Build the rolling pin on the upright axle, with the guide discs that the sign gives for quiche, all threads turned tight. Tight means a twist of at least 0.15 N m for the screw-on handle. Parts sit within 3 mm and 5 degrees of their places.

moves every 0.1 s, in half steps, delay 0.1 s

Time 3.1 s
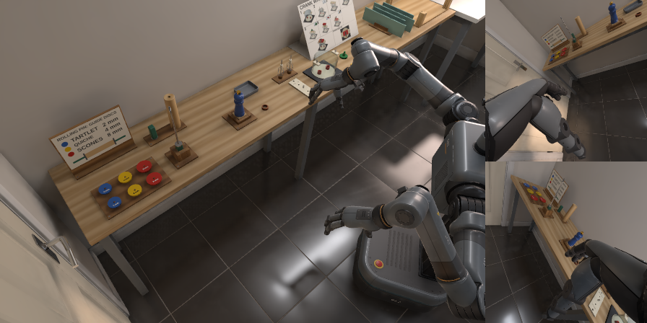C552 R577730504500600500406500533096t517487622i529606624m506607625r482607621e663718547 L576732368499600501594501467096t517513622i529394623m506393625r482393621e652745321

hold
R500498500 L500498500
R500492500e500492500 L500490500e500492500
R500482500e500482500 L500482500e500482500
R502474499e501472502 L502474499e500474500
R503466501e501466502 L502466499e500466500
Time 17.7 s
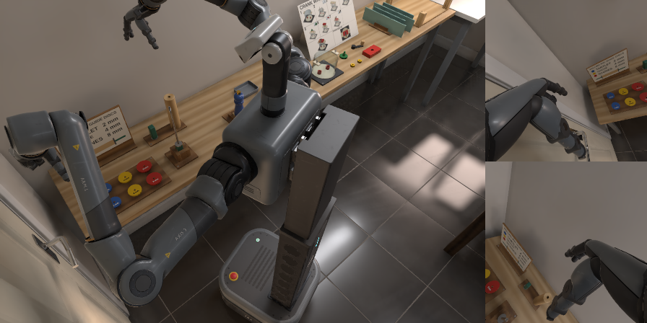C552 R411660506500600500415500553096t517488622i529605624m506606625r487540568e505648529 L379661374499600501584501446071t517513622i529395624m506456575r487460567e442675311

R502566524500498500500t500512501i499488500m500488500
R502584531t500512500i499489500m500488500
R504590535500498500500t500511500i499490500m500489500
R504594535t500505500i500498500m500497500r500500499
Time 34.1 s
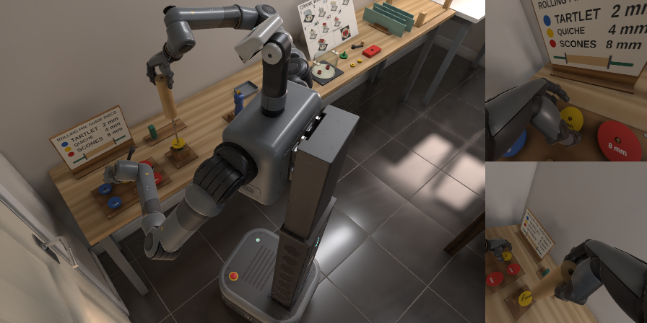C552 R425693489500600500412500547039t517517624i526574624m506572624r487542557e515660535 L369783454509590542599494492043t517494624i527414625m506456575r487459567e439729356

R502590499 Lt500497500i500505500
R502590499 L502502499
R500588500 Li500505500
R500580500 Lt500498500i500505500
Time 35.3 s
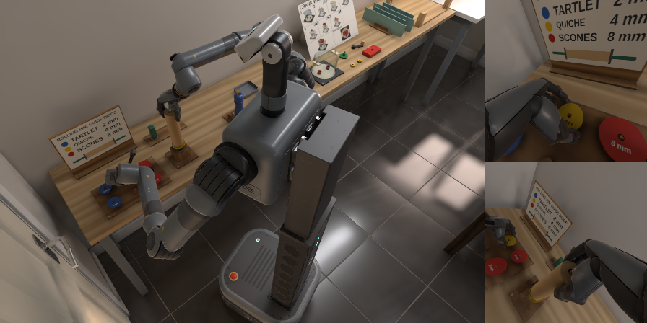C552 R425731489500600500412500547042t517515624i526575625m506573625r486543557e516675536 L369786454509590542599494492034t517490624i526423625m506456572r487459564e439730357

Rt500499500i500502500m500502500 L500472500m500500497r500500497
R500496500t500495500i501505500m500506500r500500501 L502458499t501494500m500500497r500500497
R500480500t500491499i501510500m500510500r500499505 L503442501e485484486
R501458502t500493500m500510500r500499505 L507430505500504500500m500500497r500499498e479478484
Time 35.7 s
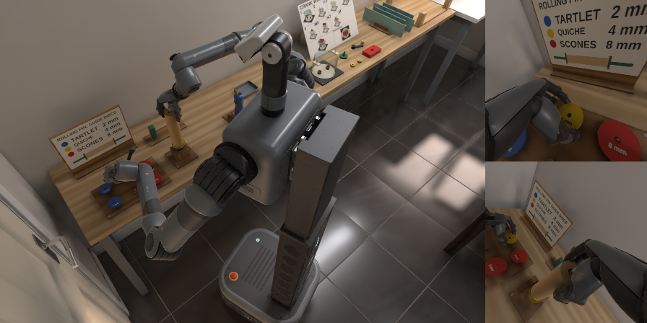C552 R425731489500600500412500547048t517513624i526578625m506576625r487542558e516675536 L369780454509590542599494492034t517490623i526423625m506456568r487459560e439729355

R502432499t500497500i500505500r500499506 L525420516500514500500
R499416507498500501500i500501500r500499505 L539416524499522498500
R489430538492504507500t500501500 L545412530499526498500
R478460575484510512500 L547416531500528500500
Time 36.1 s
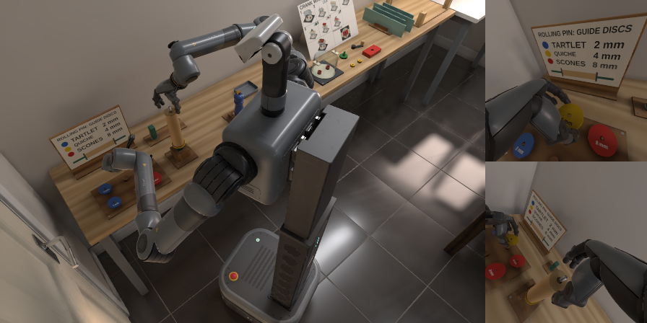C552 R425718490499600499412499547063t517506624i527586625m506586625r487540565e517669537 L374763457513590541598494483034t517490623i526424625m506456565r487458558e434724352

R471486599477514516500 L546414533500528500500
R467506604474514519500 L545416532499528498500e466468505
R461530593474514519500 L545414532499528498500e465466511
R456550577476514518500 L545416530500528500500e469468518
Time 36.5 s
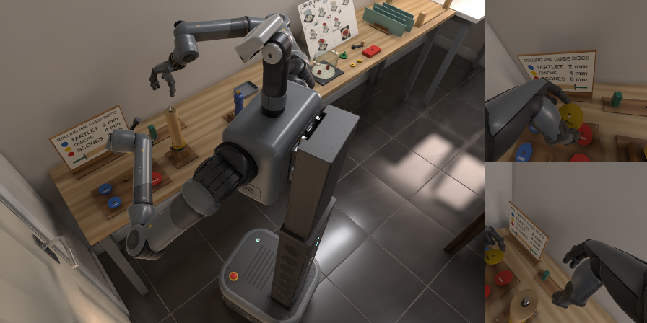C552 R418713508488598484416498555062t517507624i527586625m506586625r487540566e527670539 L385744464521590537593494463034t517490623i526424626m506456565r487458558e428719353

R453572554479514516500 L545414530500526500500
R452588534482512513500 L545416530500526500500
R455598518485510511500 L548418532499528498500
R457602508488508511500 L553422537499530498500
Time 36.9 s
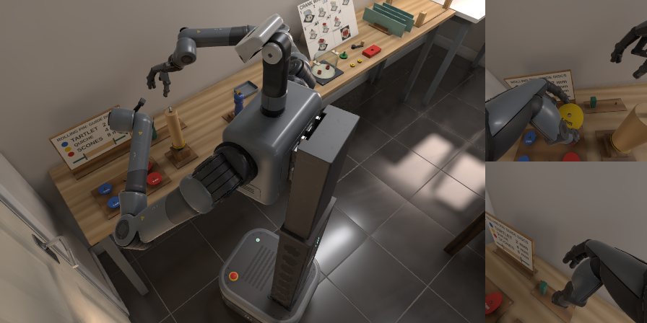C552 R408727521475592470422499563062t517507624i527586625m506586625r487540566e527680538 L395726471528591532583494445034t517490623i526424626m506456565r487458558e421712358

R463604503490506510500 L563438542500530500500
R469604502491506508500t500503500i500498500m500497500 L572454546500530500500
R479604500t500508500i499492500m500491500 L576478549500528500500
R486598496498502504500t500503500i500499500m500498500 L571496549500524500500
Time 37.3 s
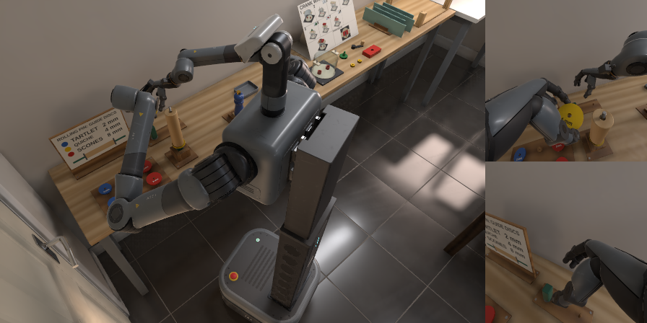C552 R399749523467587464426500567061t517508624i527586625m506586625r487540566e521692534 L409712480534591525568494427034t517490623i526424625m506456565r487458558e416707368

R491578496t501515499i499493500m500493499r500501498 L558506538502518499500
R495554496t500503500i500496500m500496500r500500501 L540508526502512499500
R498526497t500503500i500495500m500495500r500500501 L520504512
Rt500507499i500495499m500496499r500500501
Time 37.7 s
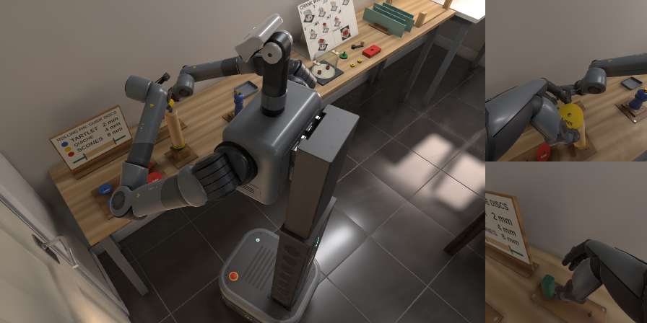C552 R397766523466586463426500568042t517519623i526578625m506577624r487540566e517700530 L422712489538591520557494418034t517490623i526424626m506456565r487458558e416707376

Rt501521496i499490498m500490497r500500497
Rt500499500i500499500m500501500r500501500
R500500500i500503501m500503501r500500501
hold
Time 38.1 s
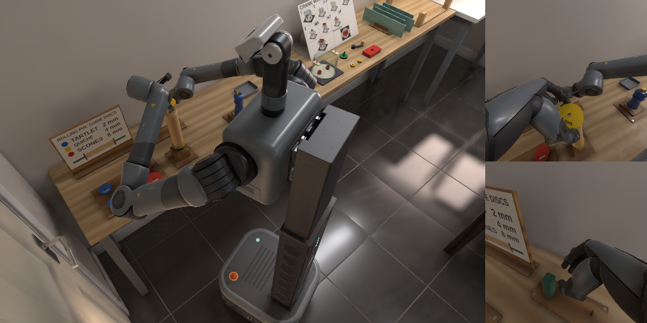C552 R397767522466586463426500568025t517530622i526571624m506571623r487540565e517700530 L423712489538590520557494418034t517490623i526424625m506456565r487458558e417707377

hold
R492512491 L499510503
R485526481501500497500 L500518504
R482534476 L499518503
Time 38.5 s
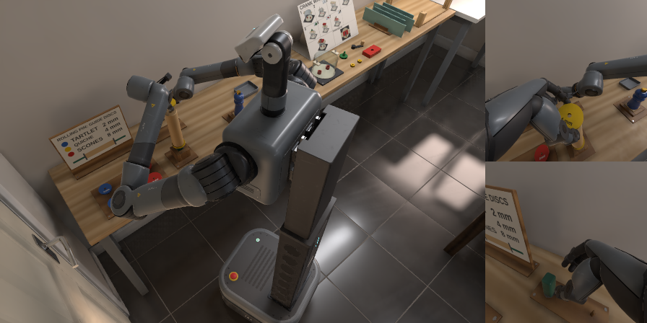C552 R396768522466586463426500568040t517519623i526575625m506575624r487540567e516701529 L423713489538591520557494418034t517490623i526424625m506456565r487458558e417708377

R480536477 L498516501
R484530479 L500514500
R489522485t500503500i500497500m500498500 L502514499
R494510494t500505500i499494500m500496500 L500514500
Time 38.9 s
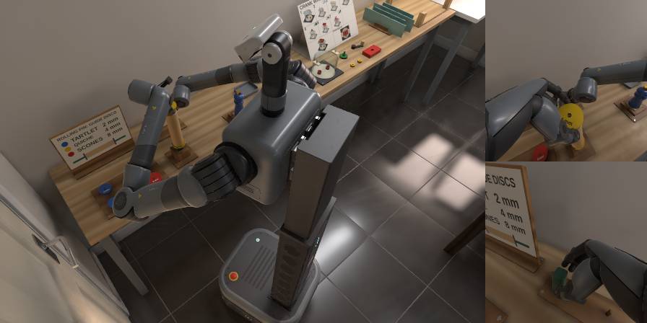C552 R393775517467587463426501568040t517519623i526575625m506575624r487540567e510704525 L422716490538590520557494418034t517490623i526424625m506456565r487458558e418709376

R499504498t500505500m500496500 L500514500
Rt500504500i499494500m500496500 L500514500
Rt500504500i499494500m500496500 L500514500
Ri499494500m500496500 L500516500
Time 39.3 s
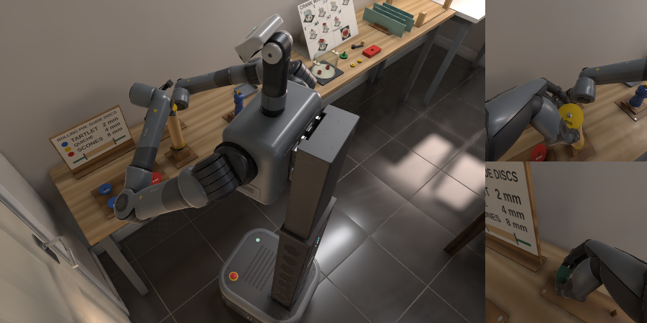C552 R392777516467587463426500568029t517524623i525569625m506571624r487540567e509705524 L422720490538590520557494418034t517490623i526424626m506456565r487458558e418711375

Rt500501500i500499499m500496500 L502516499t501495500i499505499
Rt500499500m500496500 L502510499t501498500i500502500
Rm500496500 Lt500501500i500499500
Ri500501500m500496500 L500500500t500501500i500499500
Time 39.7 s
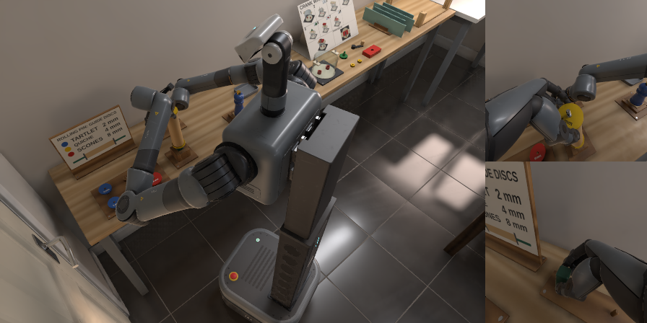C552 R392777516467587463426500568025t517524624i525566624m506566624r487540567e509705524 L423723490538590520557494418034t517491623i526423625m506456565r487458558e419712375

Rt500502500m500501500 L497500499t500502500i500498500
Rt501516496i500495499m500495498r500500498 L485496490t500503500i500498500
R500498500t503529491i499487497m500489495r500500497 L468490477t500505500i501493500m500500502r500500501
R499492498t504535485i499483494m500483492r500500497 L451486459500502500500t500507500i501489499m500500505r500501504
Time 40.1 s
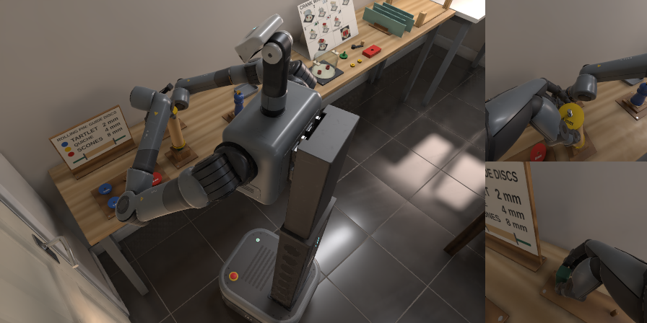C552 R392777516467587463426500568023t517526623i525566624m506564624r487540566e509705524 L421723489538591520557494418038t517493623i526421626m506456565r487458558e419711374

R499484498t504533486i499483494r500500497 L438484443t500504500m500500506r500501505
R499470498t504533486i498481493m500481491r500500497 L439486429499504498500t500500501i500496500m500500506r500501505
R500454500r500500497e511488512 L447490418499508498500t500498500m500500504r500500504
R502434499r500500497 L452494410500510500500m500500503r500500503
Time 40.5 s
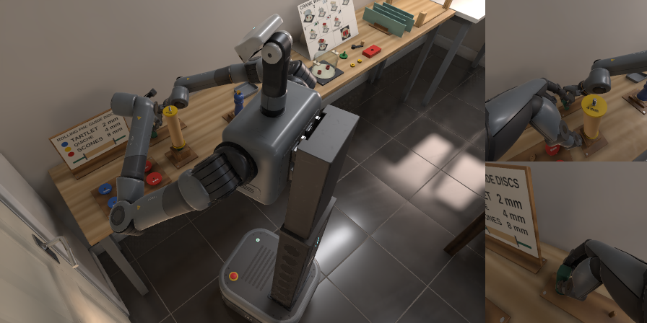C552 R392774516467587463426500568020t517529623i525565624m506564624r487540562e510704525 L409720477538590519555494417048t517498624i527411625m506456572r487460563e418709364

R504420495500498500500 L455496408500510500500
R509406492500492500500r500501497 L455496408497510499500
R518400487499486498500 L455498408497512499500
R522398483499482498500 L455498408500512500500
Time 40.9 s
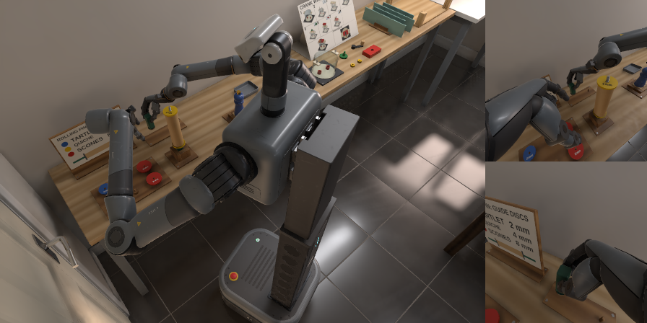C552 R393757515467587463425500566020t516529623i525565624m506564624r487541559e513698530 L399719457540590516549494413046t517496623i527411625m506456575r487460566e421705348

R525400479500482500500r500501499 L456496410500510500500
R527398478500480500500 L457496412497510499500
R526398481500480500500 L458498418497510499500
R524398482498480501500 L466498436500508500500
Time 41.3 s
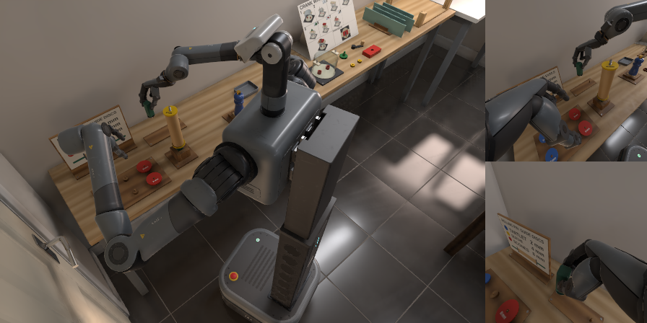C552 R398735511473587459417500555020t516529623i525565624m506564624r487542557e519688535 L389718436541591513542494409046t517497623i527411625m506456575r487460566e425702336

R525398479497480499500 L477498455
R528398480499480498500 L489500476
R531402478500480500500
R543414466500478500500 L500500500
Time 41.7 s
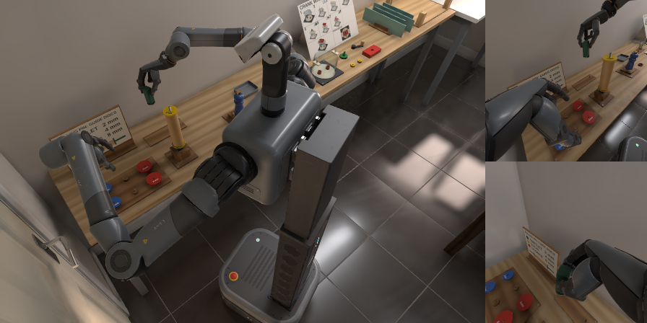C552 R404712506479587455410500543020t516529623i525565624m506564624r487542557e523680537 L384718426541591512539494408046t517497623i527411625m506456575r487460566e427700332

R556432457500478500500
R566460446500480500500 L501500502500502500500
R570488445499482498500
R558504456497486499500
